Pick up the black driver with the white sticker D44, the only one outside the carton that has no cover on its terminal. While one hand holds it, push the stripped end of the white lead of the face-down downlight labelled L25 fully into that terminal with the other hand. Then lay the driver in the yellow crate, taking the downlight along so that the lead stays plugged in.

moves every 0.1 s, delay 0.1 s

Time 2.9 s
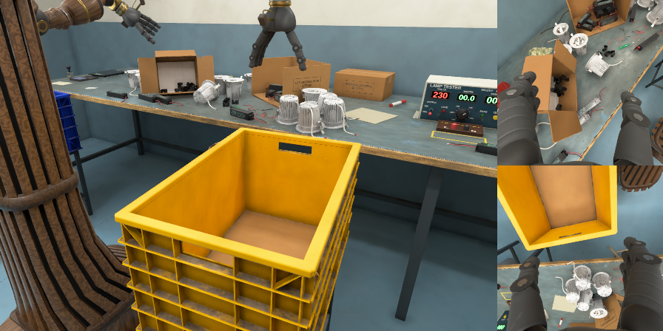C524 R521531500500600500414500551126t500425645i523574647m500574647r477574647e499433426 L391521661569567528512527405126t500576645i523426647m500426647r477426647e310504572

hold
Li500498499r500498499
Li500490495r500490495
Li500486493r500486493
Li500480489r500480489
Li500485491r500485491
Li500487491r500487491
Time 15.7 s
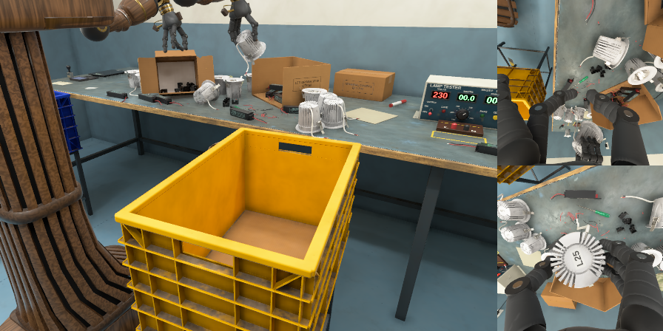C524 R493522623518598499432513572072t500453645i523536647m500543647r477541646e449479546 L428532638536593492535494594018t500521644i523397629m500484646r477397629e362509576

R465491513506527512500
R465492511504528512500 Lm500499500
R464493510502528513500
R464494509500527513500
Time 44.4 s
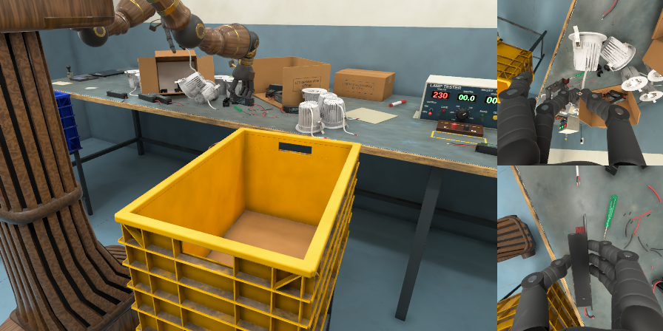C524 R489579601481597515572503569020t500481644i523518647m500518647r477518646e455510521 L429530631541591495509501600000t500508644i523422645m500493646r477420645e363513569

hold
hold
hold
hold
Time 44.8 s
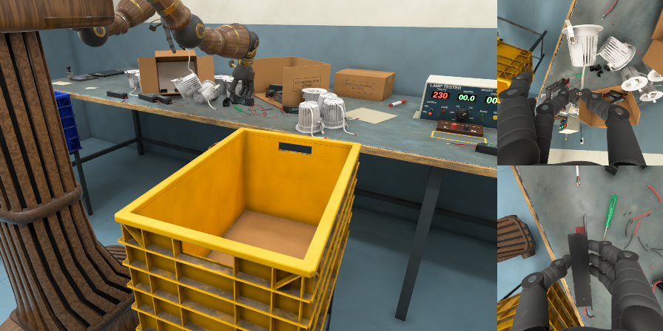C524 R489579601481597515572503569020t500481644i523518647m500518647r477518646e455510521 L429530631541591495509501600000t500508644i523422645m500493646r477420645e363513569

hold
hold
hold
hold
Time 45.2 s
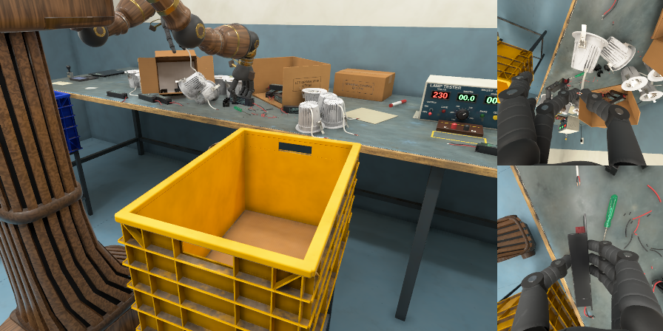C524 R489579601481597515572503569020t500481644i523518647m500518647r477518646e455510521 L429530631541591495509501600000t500508644i523422645m500493646r477420645e363513569

Rt500528487m500481492r500483493
hold
hold
hold
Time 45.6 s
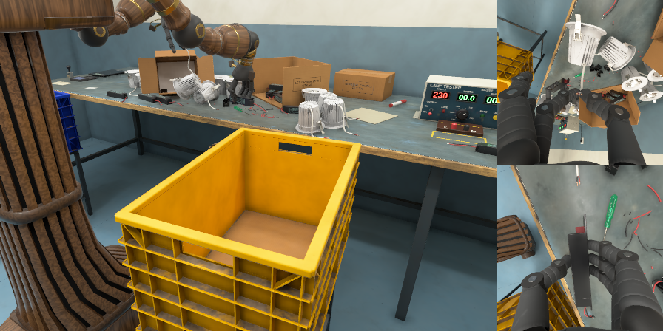C524 R489579601481597515572503569020t500480644i523518646m500518646r477518646e455510521 L429530631541591495509501600000t500508644i523422645m500493646r477420645e363513569

hold
hold
hold
hold
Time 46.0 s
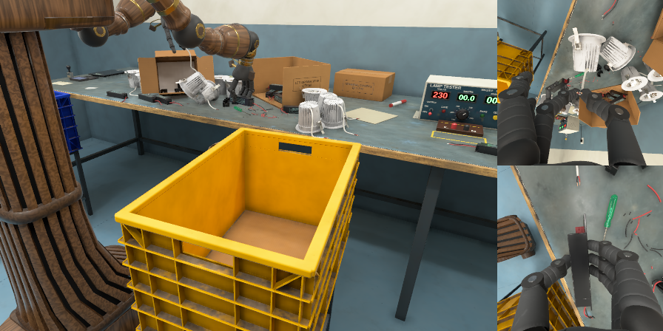C524 R489579601481597515572503569020t500480644i523518646m500518646r477518646e455510521 L429530631541591495509501600000t500508644i523422645m500493646r477420645e363513569

hold
hold
hold
hold
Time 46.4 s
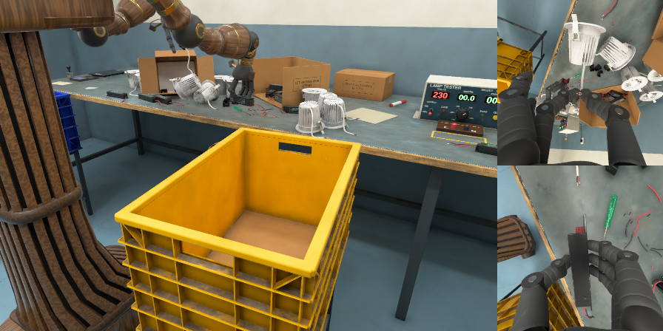C524 R489579601481597515572503569020t500480644i523518646m500518646r477518646e455510521 L429530631541591495509501600000t500508644i523422645m500493646r477420645e363513569

hold
hold
hold
hold
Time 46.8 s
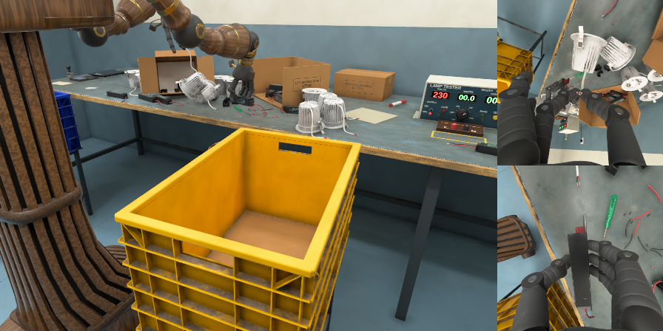C524 R489579601481597515572503569020t500480644i523518646m500518646r477518646e455510521 L429530631541591495509501600000t500508644i523422645m500493646r477420645e363513569

hold
hold
hold
hold
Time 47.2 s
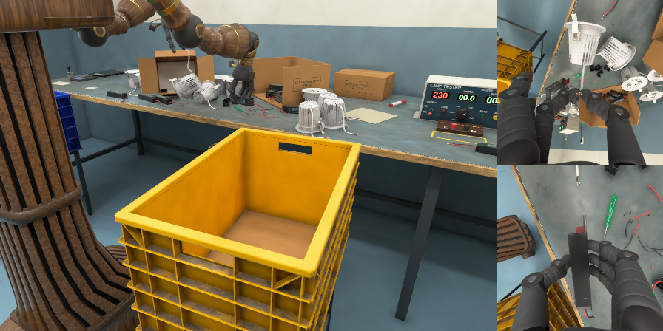C524 R489579601481597515572503569020t500480644i523518646m500518646r477518646e455510521 L429530631541591495509501600000t500508644i523422645m500493646r477420645e363513569

hold
hold
hold
hold
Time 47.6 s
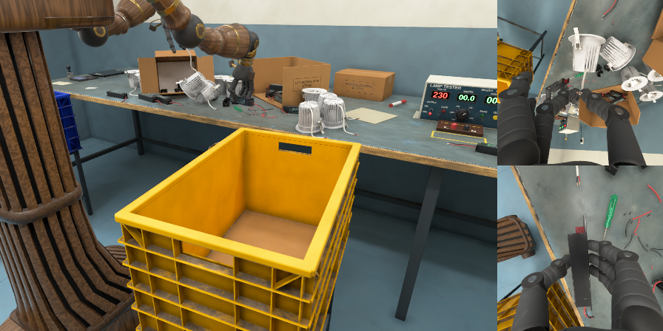C524 R489579601481597515572503569020t500480644i523518646m500518646r477518646e455510521 L429530631541591495509501600000t500508644i523422645m500493646r477420645e363513569

hold
hold
hold
hold
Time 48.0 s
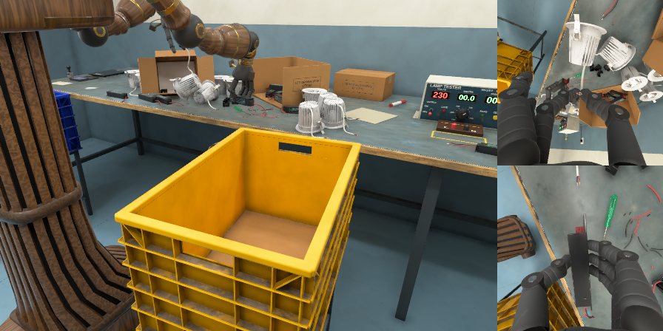C524 R489579601481597515572503569020t500480644i523518646m500518646r477518646e455510521 L429530631541591495509501600000t500508644i523422645m500493646r477420645e363513569

hold
hold
hold
hold
